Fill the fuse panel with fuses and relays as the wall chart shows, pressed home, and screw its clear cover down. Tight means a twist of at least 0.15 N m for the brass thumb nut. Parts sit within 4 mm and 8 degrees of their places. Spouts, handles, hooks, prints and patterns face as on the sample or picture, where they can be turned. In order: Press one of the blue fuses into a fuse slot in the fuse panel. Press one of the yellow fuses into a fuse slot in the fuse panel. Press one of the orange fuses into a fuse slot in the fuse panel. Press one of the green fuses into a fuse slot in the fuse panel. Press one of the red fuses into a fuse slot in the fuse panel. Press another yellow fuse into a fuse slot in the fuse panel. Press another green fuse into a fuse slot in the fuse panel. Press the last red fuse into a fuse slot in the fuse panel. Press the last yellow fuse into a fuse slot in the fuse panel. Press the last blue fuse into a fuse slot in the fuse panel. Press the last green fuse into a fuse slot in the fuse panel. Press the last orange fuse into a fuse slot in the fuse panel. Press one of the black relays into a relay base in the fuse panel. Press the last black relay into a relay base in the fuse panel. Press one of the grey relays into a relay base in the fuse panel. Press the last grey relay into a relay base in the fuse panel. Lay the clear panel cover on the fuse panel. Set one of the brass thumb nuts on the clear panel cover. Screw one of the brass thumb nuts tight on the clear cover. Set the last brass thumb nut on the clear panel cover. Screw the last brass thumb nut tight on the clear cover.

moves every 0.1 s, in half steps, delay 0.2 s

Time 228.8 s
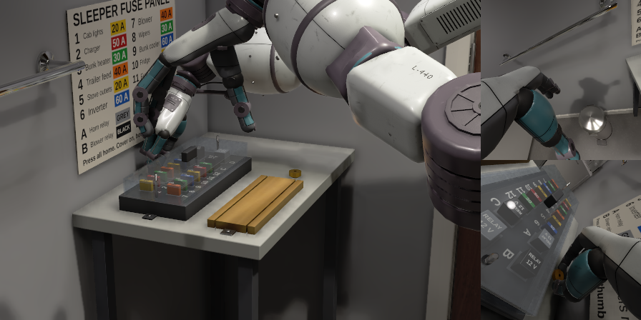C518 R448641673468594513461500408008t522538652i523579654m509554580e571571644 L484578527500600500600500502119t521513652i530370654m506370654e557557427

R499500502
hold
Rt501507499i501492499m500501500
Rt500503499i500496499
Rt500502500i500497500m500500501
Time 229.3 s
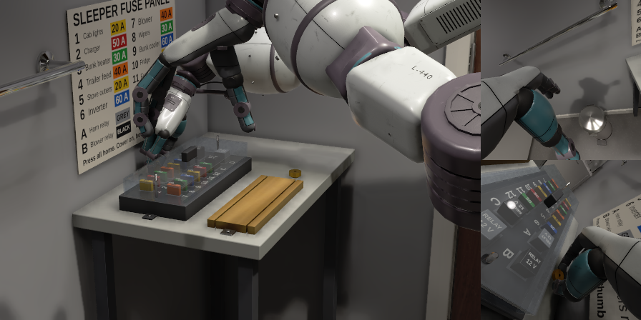C518 R448640674468594513461500408008t522538652i523579654m509555579e570571644 L484578527500600500600500502119t521513652i530370654m506370654e557557427

Rm500500502
R501492498t501504499
R501478496500502500500t501506499i501496499
R502456484500506500500
R503438465500510500500
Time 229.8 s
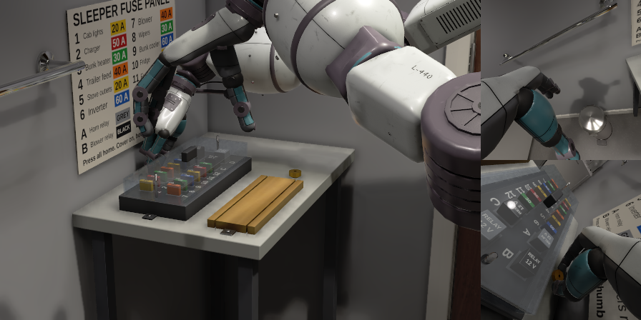C518 R448640674468594514461500408010t522537653i523579655m509555580e571571644 L484578527500600500600500502119t521513652i530370654m506370654e557557427

R509432440500512500500i500494499m500500501
R511436419499514502500t501507498i501493498m500499500
R511448405499516502500t501508498i501492498m500500499
R510460397500516500500t500509498i501491498m500500498e534558463
R511468392498516499500t501510498i501490498
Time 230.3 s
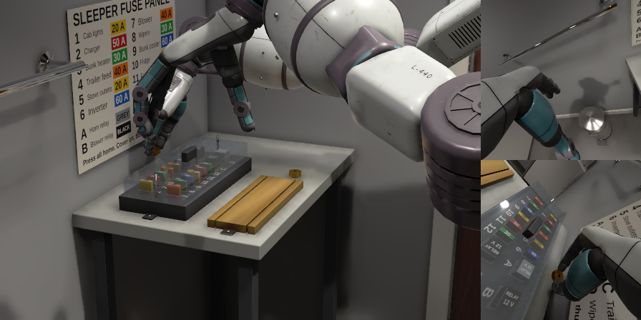C518 R450626663469594517453500412009t522538653i523579655m509555581e580583644 L484578527500600500600500502119t521513652i530370654m506370654e557557427

R511476388498516499500t501511497i502489497
R512482390500516500500
R513490389499516502500m500501499
R512496393499516502500i501490497e517540446
R511502402500514500500e511534444
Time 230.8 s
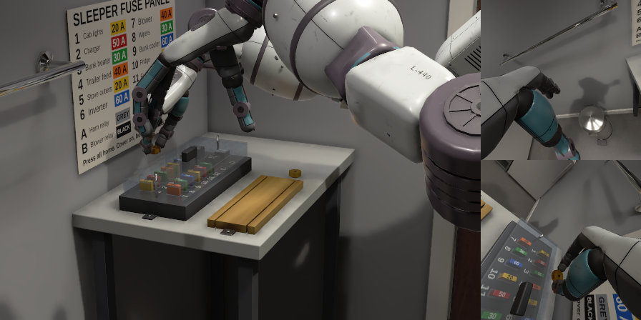C518 R453618636472594521441500419009t522538653i524578655m509555579e588595634 L483578527500600500600500502119t521513652i530370654m506370654e557557427

R507506421500510500500
R504510446498508499500
R503510472t501510498i501492498
R503506490t501506499i501495499
R501502498t501505499i501496499m500499501
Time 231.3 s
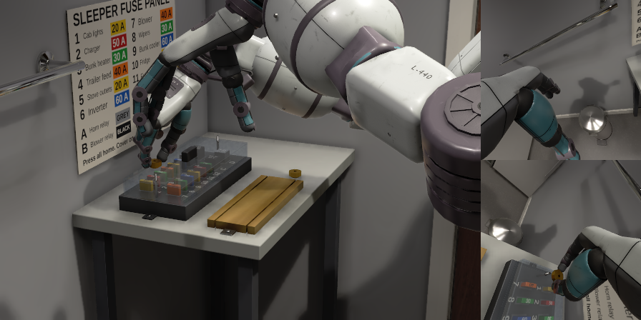C518 R456618614474594523432500427009t522538653i523578655m509556578e591603622 L484578527500600500600500502119t521513652i530370654m506370654e557557427

Rm500499502
Ri500496499m500499502
Rm500500502
R499504502
R499508502
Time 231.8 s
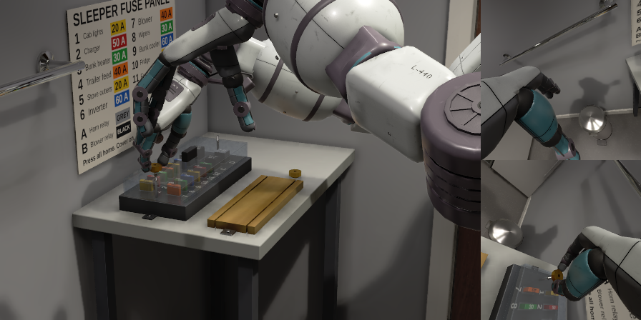C518 R456619613475594523432499427009t522537653i523579655m509555580e591604621 L484578527500600500600500502119t521513652i530370654m506370654e557557427

R500512500
R500510500
R500512500
R502514501i501494499
R503514500500500500500t501506498i501493498m500500499
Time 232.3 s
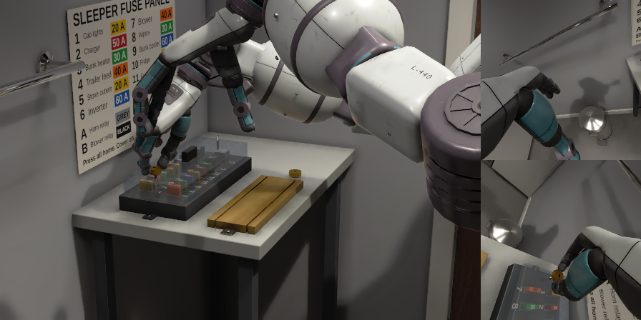C518 R456620613474594523432499427009t522538653i523579655m509555581e591604621 L484578527500600500600500502119t521513652i530370654m506370654e557557427

R500508500t501508498i501492498
Rt501505499i501495499
hold
Rm500500501
R500502500t500505499
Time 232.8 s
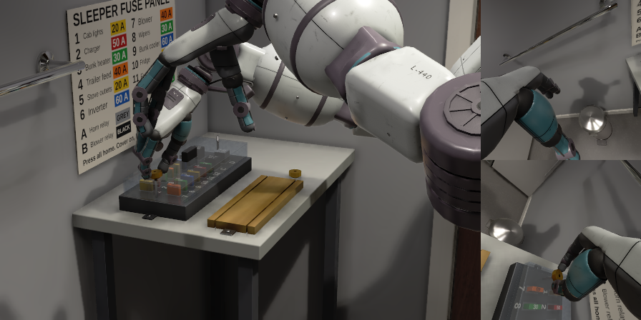C518 R456622613474594523432499427009t522537653i523579655m509555580e592604621 L483578527500600500600500502119t521513652i530370654m506370654e557557427

R500506500
R500508500
R500508500
R500506500t500503499i500498499
Rt500501500i500501500
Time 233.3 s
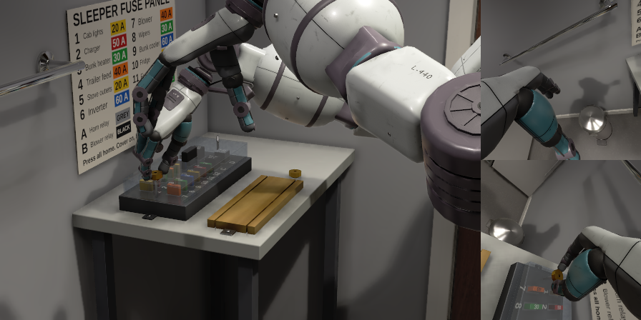C518 R456623613474594523432499427010t522537653i524579655m509555581e592604621 L484578527500600500600500502119t521513652i530370654m506370654e557557427

R500506500t500499500
Ri500501500
Rt500499500i500501500
Rt500499500i500502500
Rt500495500i499505500
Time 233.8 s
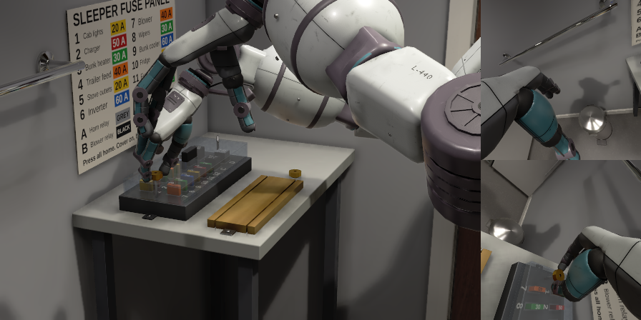C518 R456624613474594523432499427012t522536653i524580655m509555581e593605621 L484578527500600500600500502119t521513652i530370654m506370654e557557427

Rt500490500i499508500m500499505
Rt500486500i498508500m500499508
Rt500488500m499499508
Rt500491500m499500506
Ri500501500m500500503
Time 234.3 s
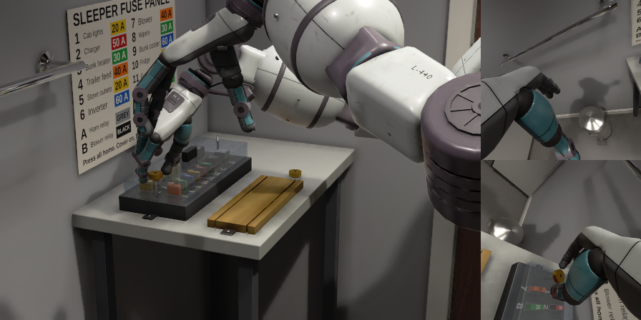C518 R456624613474594523432499427024t521527653i522589655m509554586e593605621 L484578527500600500600500502119t521513652i530370654m506370654e557557427

R500492500t501498500m500501502
R500478500t500504500
R499466502495500497500t500505500m500500501
R498464503487500488500t500505500
R497466505481500479500
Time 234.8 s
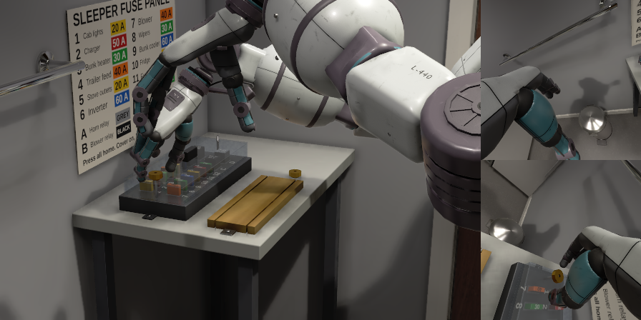C518 R456622613474594523432499427033t521520653i522591655m508554592e592604621 L484578527500600500600500502119t521513652i530370654m506370654e557557427

R495470507477500474500
R495472507477500474500
R497476505477500474500
R498482503482500480500
R499490502
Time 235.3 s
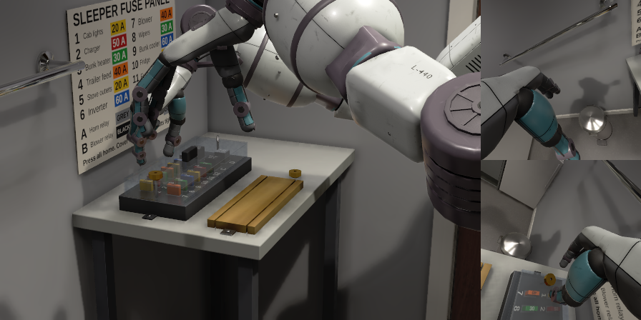C518 R456614613490599508432499427028t522524653i522591655m509554593e582597623 L483578527500600500600500502119t521513652i530370654m506370654e557557427

R500498500
hold
hold
hold
Rt500496501i501506501m500500505
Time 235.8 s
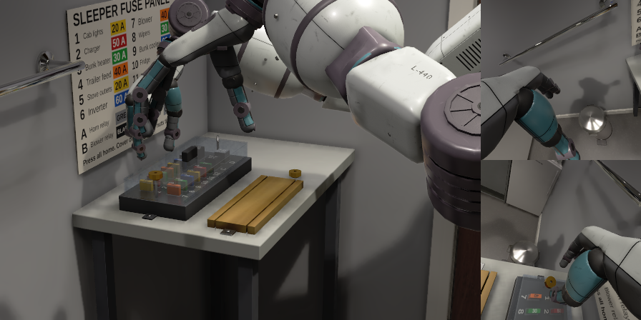C518 R456612613499600500432499427028t522524653i522591655m509554593e577593623 L484578527500600500600500502119t521513652i530370654m506370654e557557427

Rt499485502i502515502m499506527
Rt500472501i505525501m497533552
Rt500469498i510529498m497562552
Rt501478497i507518498m502566530
Ri506511498m504538507
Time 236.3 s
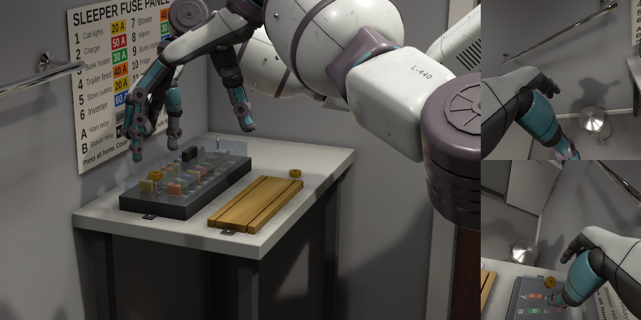C518 R456612613499600500432499427057t521508655i524608657m507562625e577593623 L484578527500600500600500502119t521513652i530370654m506370654e557557427

Rt500497499m503518499
hold
hold
hold
R500502500t500505501i500499500m500499500
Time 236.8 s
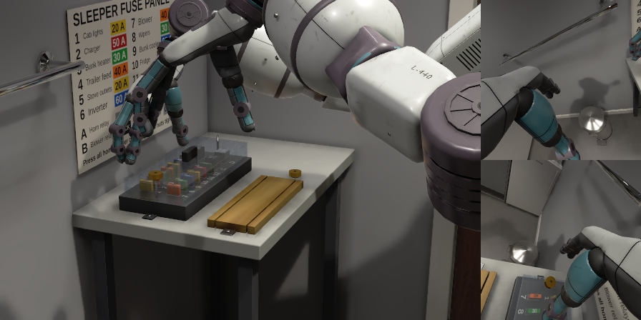C518 R456612613499600500432499427119t521487652i533628654m509629654e577593623 L484578527500600500600500502119t521513652i530370654m506370654e557557427

R500504500t500509501i500496500m500495500
R500506500t500511501i500494500m500492500
R500508500t500511500i500494498m500490500
R500510500t500510500i500495498m500489500
R500510500t500510500i500495499m500489500
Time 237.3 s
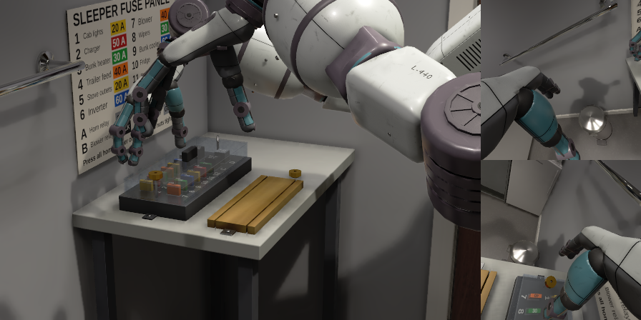C518 R456612613499600500432499427107t522496653i533621656m509625654e577593623 L484578527500600500600500502119t521513652i530370654m506370654e557557427

R500512500t500510500i501493500m500490500
R500512500t500511500i501490500m500490500
R500516500t500511500i500490500m500489500
R500516500t500510500i500490500m500489500e501506491
R500516500t500509500i500490500m500489500
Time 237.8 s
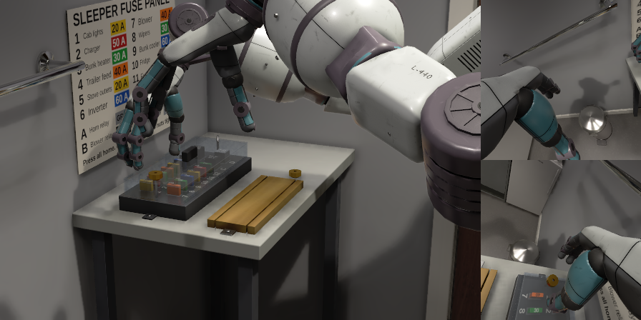C518 R456615613499600500432499427076t522512653i534609655m509608654e578593622 L484578527500600500600500502119t521513652i530370654m506370654e557557427

R500516500t500501500i500489500m500495500
R500516500t500501500i500495500m500495500
R500516500t500502500i500496500
R500514500m500497500
R500512500i500498500m500499500
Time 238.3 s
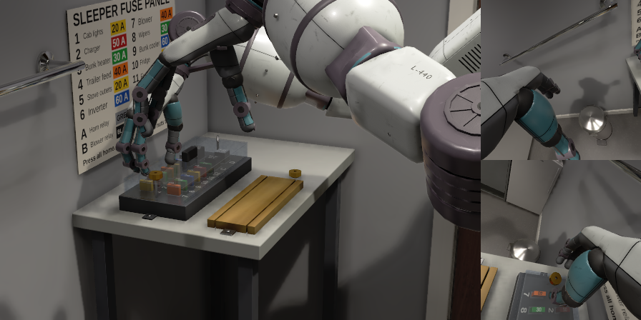C518 R456619613499600500432499427052t522522653i534593655m509594654e579595621 L484578527500600500600500502119t521513652i530370654m506370654e557557427

R500512500
R500510500t500502500i500499500m500499500
R500508500t500501500m501500500
R501506498
R501506498
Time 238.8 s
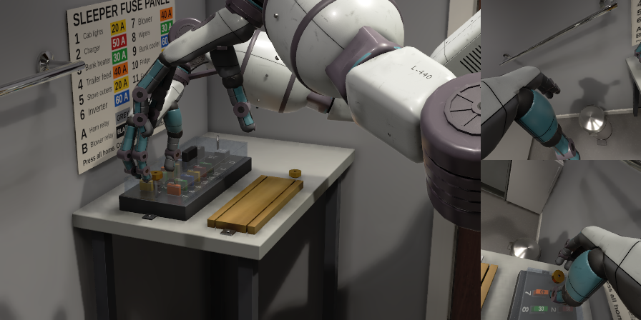C518 R456622613499600500432499427046t522524653i534591655m509591654e579595621 L484578527500600500600500502119t521513652i530370654m506370654e557557427

R498504499i500501500
R490502490m499500500
R484500481
R490500469
R500500466
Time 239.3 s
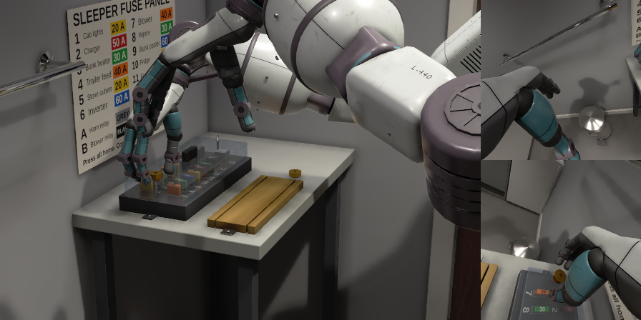C518 R456624613499600500432499427046t522525653i534591655m509591654e579595620 L484578527500600500600500502119t521513652i530370654m506370654e557557427

R501500461
R491500464
R478500469t500506499
R468500480t498507499
R462500495t497507499
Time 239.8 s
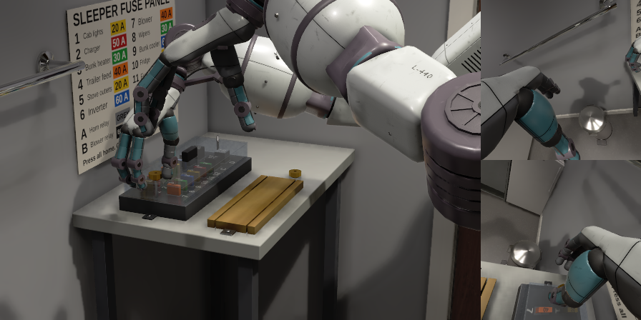C518 R454624604499600500431500427051t523520654i534591655m509591654e577595616 L484577527500600500600500502119t521513652i530370654m506370654e557557427

R463500510t495506499
R471500526t494503500
R484502533t495500500
R497502535t496497500
R508500533t498495501
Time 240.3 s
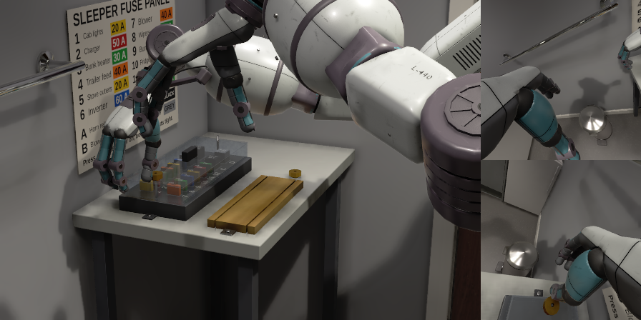C518 R446624604499600500432500427041t522530652i534592655m509591654e571590615 L483578527500600500600500502119t521513652i530370654m506370654e557557427

R522500528t499494501
R530500519t501493501
R535502506t502494501
R533500492t504495501
R526500477t505497500
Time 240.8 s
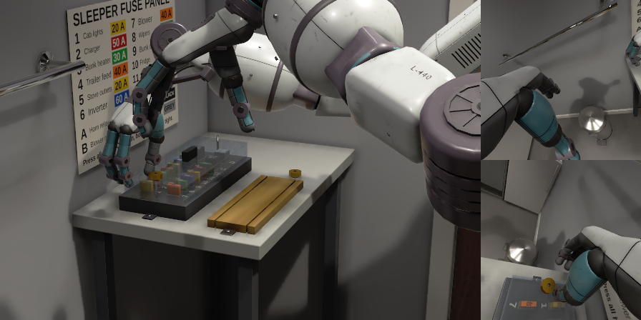C518 R449624611499600500432500427044t517527653i534592655m509591654e574591619 L483578527500600500600500502119t521513652i530370654m506370654e557557427

R518500468t505499500
R504500463t505502500e502510477
R491500464t504504500
R478500472t502506500
R470500481t500506499
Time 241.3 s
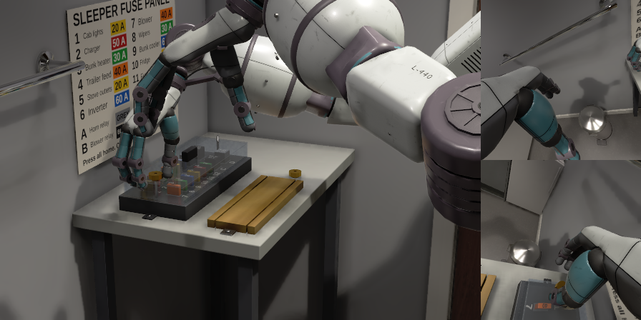C518 R455624606499600500432499427052t522519654i534592655m509591654e579596618 L484578527500600500600500502119t521513652i530370654m506370654e557557427

R465500497t498506499
R465500507t496505499
R477500511t495503500
Rt495500500
Rt496498500
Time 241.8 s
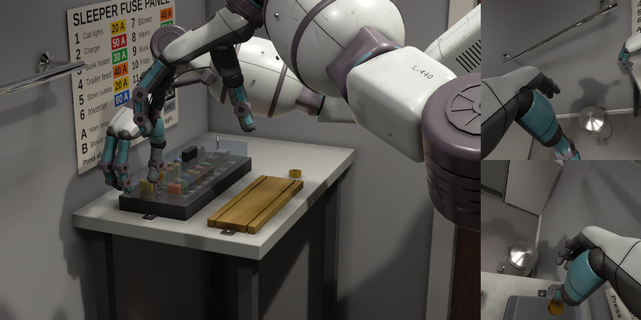C518 R447624602499600500432500427043t525528653i534592655m509591654e572591614 L484578527500600500600500502119t521513652i530370654m506370654e557557427

R500500503t496496500
hold
R496500509t497494501
R491500523t498494501
R493500534t498493501
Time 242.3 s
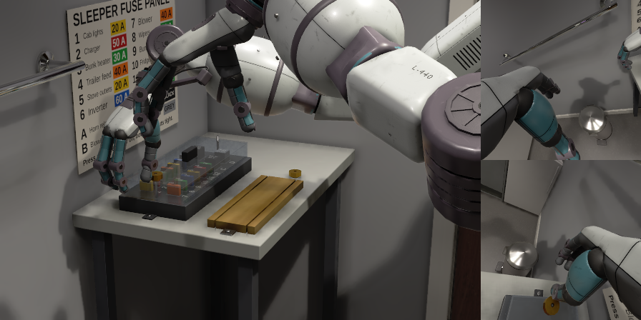C518 R447624603499600500432500427042t521529652i534592655m509591654e572591614 L484578527500600500600500502119t521513652i530370654m506370654e557557427

R502502538t499493501
R516502533t500492501
R529502525t502493501
R533500512
R536500498t504497500
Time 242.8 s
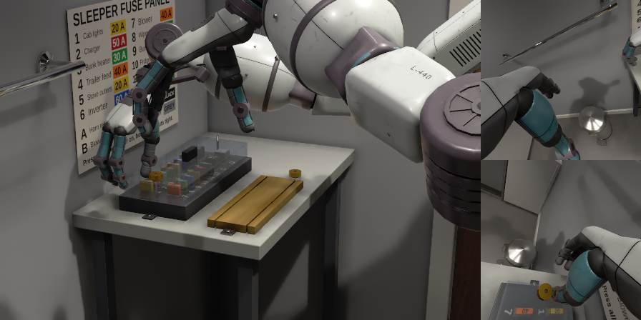C518 R446624610499600500432500427046t518525653i534592655m509591654e571589618 L483578527500600500600500502119t521513652i530370654m506370654e557557427

R527500490
R515500493t503501500
Rt502502500
Rt501504500
hold
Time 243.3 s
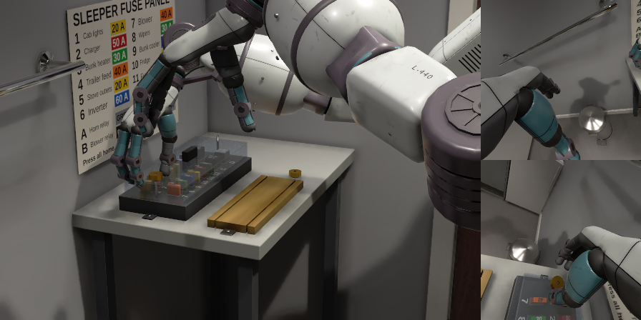C518 R453624610499600500432499427051t521520654i534592655m509591654e578594619 L484578527500600500600500502119t521513652i530370654m506370654e557557427

R500500497t500504499
R505500486t500505499
R507500473t500505499
R503500465t501506499
R491500464t501507499
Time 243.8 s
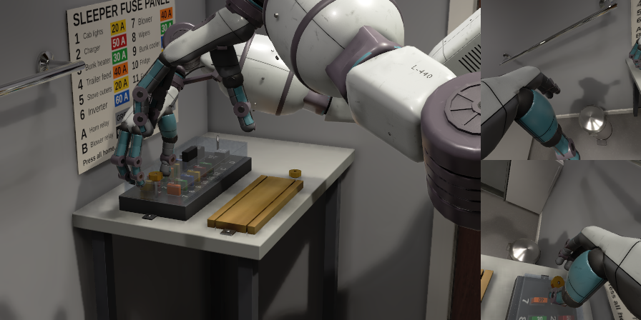C518 R454624610499600500432499427050t522521653i534592655m509591654e578595619 L484578527500600500600500502119t521513652i530370654m506370654e557557427

R478500469t499509499
R468500480
R465502494t497504500
R466502510
R474500523t496499500
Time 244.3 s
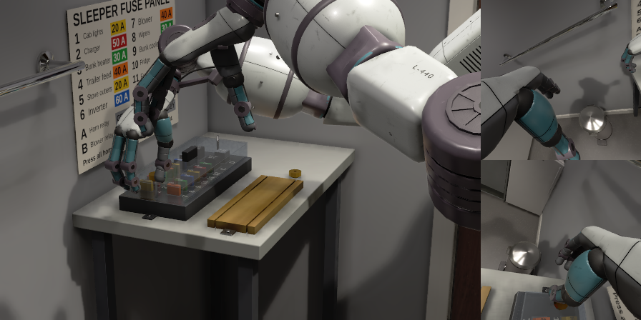C518 R451624602499600500432500427044t525527653i534592655m509591654e576594615 L484577527500600500600500502119t521513652i530370654m506370654e557557427

R482500532t497497501
R496500534t499496501
R508502533t499494501
R522502528t500493501
R532502520t501492501
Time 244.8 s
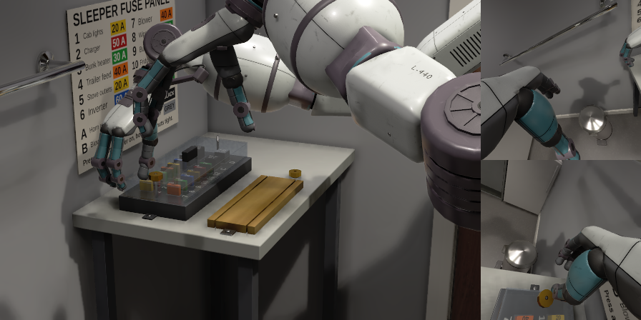C518 R445624607499600500432499427041t520530653i534592655m509591654e570589617 L483578527500600500600500502119t521513652i530370654m506370654e557557427

R537500507e529528504
R538500495t504501500i500498500m500499500
R533502502t503503500i500495500m500495500
R528502515t503503500
R517502517t502502500i500499500m500499500
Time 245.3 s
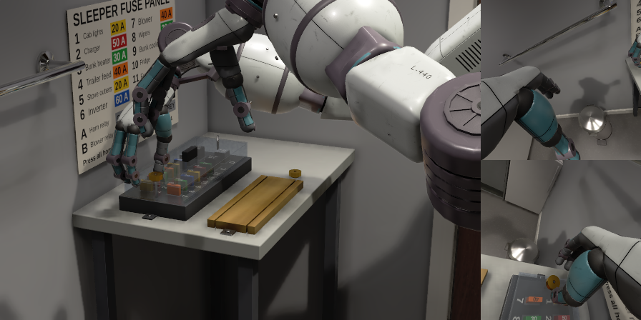C518 R452624611499600500432499427048t518523654i534591655m509591654e576594619 L484578527500600500600500502119t521513652i530370654m506370654e557557427

R509502509t501509498i500497499m500498499
Rt502519496i499492498m500493498
Rt502521495i499491498m500491497
Rt502521494i499489498m500490497
Rt502520494i499491498m500492498
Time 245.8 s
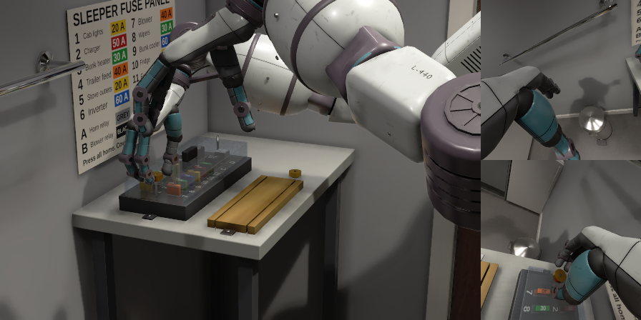C518 R456624613499600500432499427029t522535652i533584654m509585653e580596621 L484578527500600500600500502119t521513652i530370654m506370654e557557427

hold
Rt503522493i499488497m499491498
Ri498487497m499491497
R497500498500504500500t503523492i498487497m500490497
R497502498500530500500t503525492i498486497
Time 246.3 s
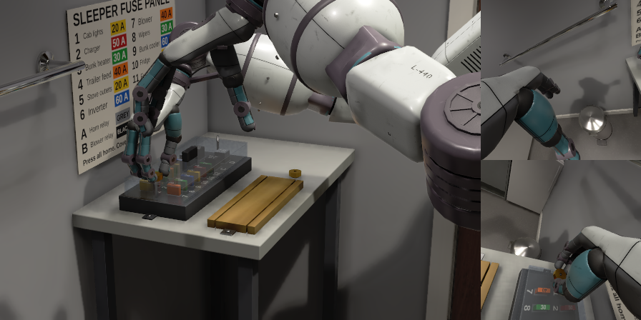C518 R456624614499600500432499427017t522541651i533579653m509578652e580596621 L484578527500600500600500502119t521513652i530370654m506370654e557557427

R500502497500558500500i498486496m500491497
R500502497499576502500t502526491e544548453
R500502497499580502500
R497502498502580501500
R497504498502574501500e525526469
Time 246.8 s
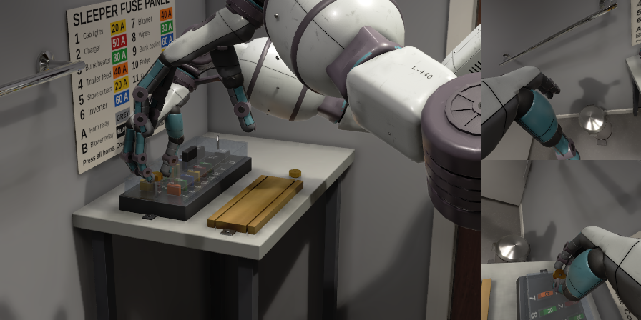C518 R456624614499600500412499453017t522540652i533579654m509576653e585601616 L484578527500600500600500502119t521513652i530370654m506370654e557557427

R496502499502548501500
R497502500502520501500
hold
hold
hold
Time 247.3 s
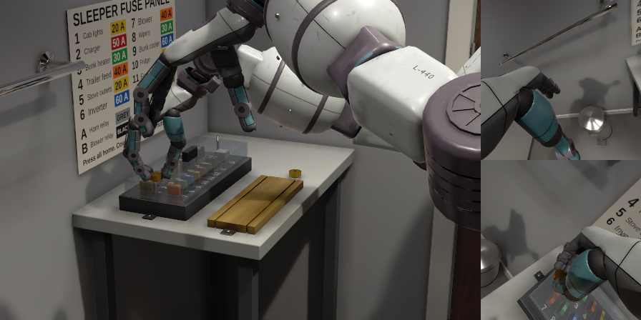C518 R457624613499600500400499500017t522540652i533578654m509576653e590607609 L484578527500600500600500502119t521513652i530370654m506370654e557557427

R496502499500544500500
R496504499500586500500
R496502499502608501500
R496502499503608500500
R496502502503610500500e455478409
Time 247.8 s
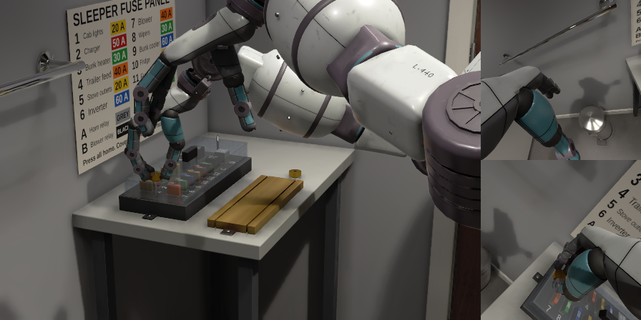C518 R457624613500600499404500527017t522540652i533578654m509576653e590608601 L484577527500600500600500502119t521513652i530370654m506370654e557557427

R496502502503604500500
R498502503504568501500
R498502503506530499500
hold
Rt509526490i499489496m499488495
